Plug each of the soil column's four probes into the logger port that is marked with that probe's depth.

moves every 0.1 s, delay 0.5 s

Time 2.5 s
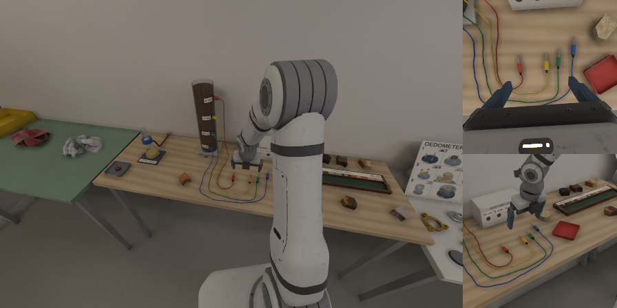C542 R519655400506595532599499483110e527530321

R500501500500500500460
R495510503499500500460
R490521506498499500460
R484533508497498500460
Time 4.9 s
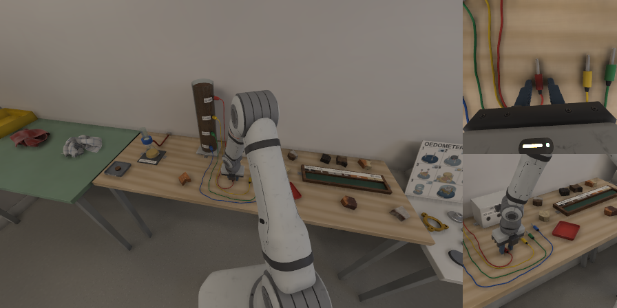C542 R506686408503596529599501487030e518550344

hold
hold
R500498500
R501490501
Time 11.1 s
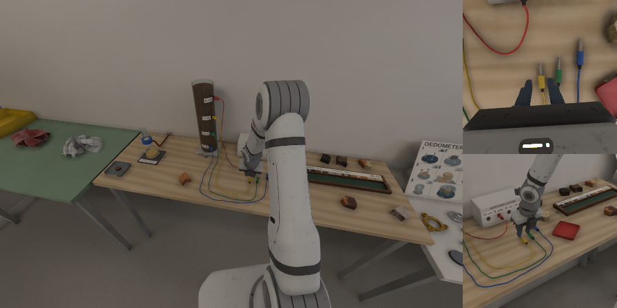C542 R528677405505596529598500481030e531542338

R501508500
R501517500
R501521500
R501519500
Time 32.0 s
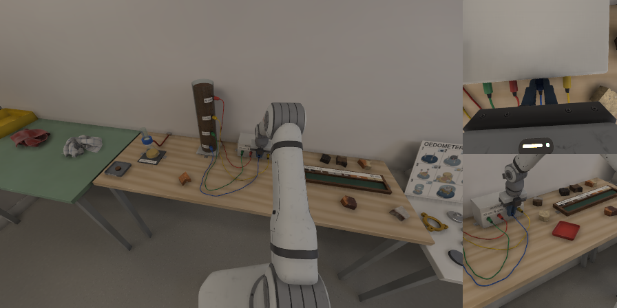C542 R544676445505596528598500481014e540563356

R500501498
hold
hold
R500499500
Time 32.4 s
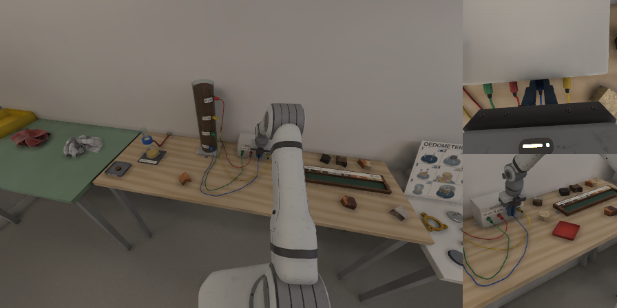C542 R544676445505596527598500481014e540563356

hold
hold
hold
R500500500500500500517
hold
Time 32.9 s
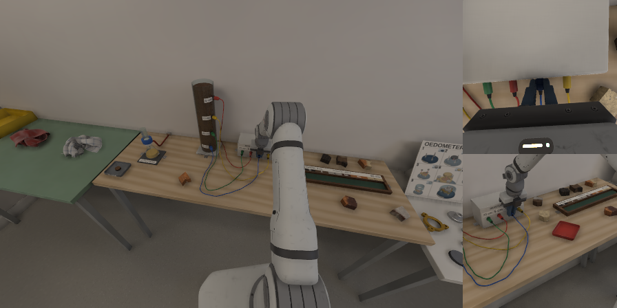C542 R544676445505596529598500481014e540562355

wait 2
R500499499
R499492494
R498482488500500500529
R496472479
R494467470
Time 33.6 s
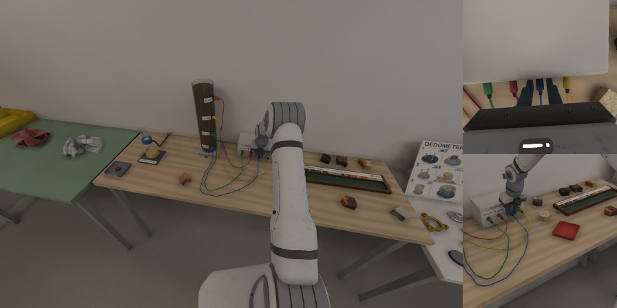C542 R544676445505596529598500481031e540562355

R492467462
R492469458
R492471458
R492472460
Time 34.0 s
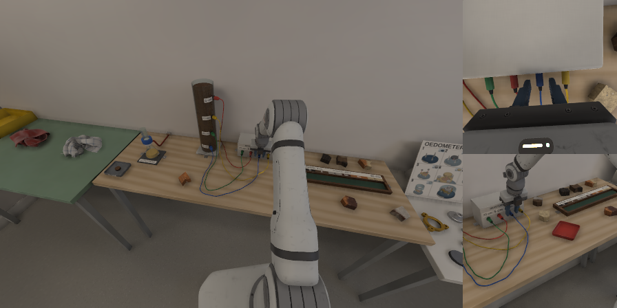C542 R544672441505596529598500481044e540555350

R493477467
R495483475
R498492487
R500497495
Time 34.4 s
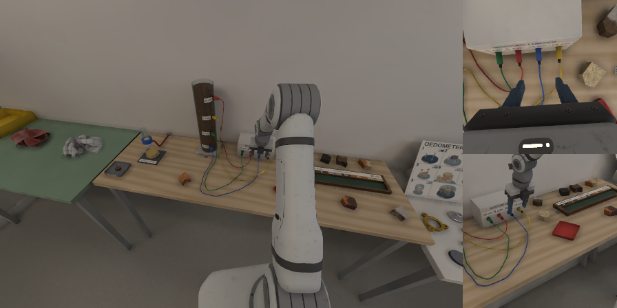C542 R541658425505595529598500481060e538539336

hold
R500500500
hold
hold
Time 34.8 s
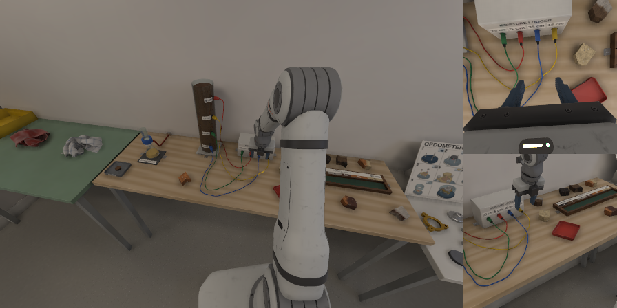C542 R538649413505595529598500481060e537531325

hold
hold
hold
hold
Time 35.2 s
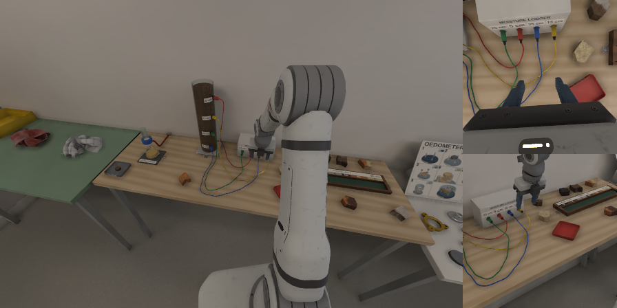C542 R538649412505596529598500481060e537531325

hold
hold
hold
hold
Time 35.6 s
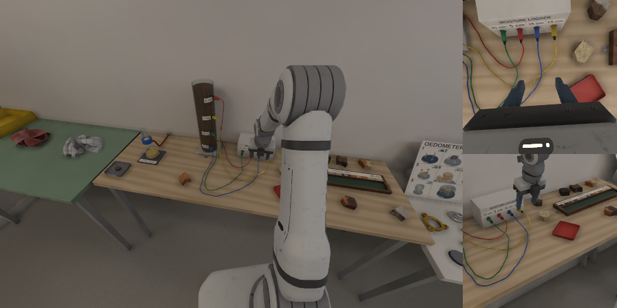C542 R538649412505596529598500481060e537531325

hold
hold
hold
hold
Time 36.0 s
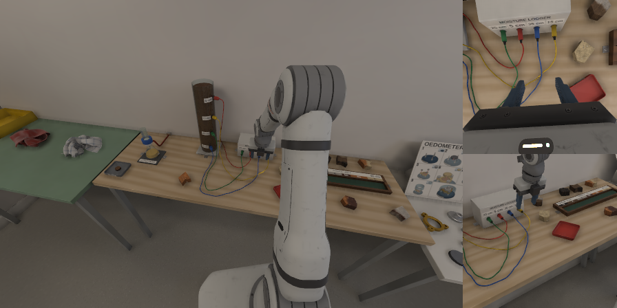C542 R538649412505596529598500481060e537531325

done
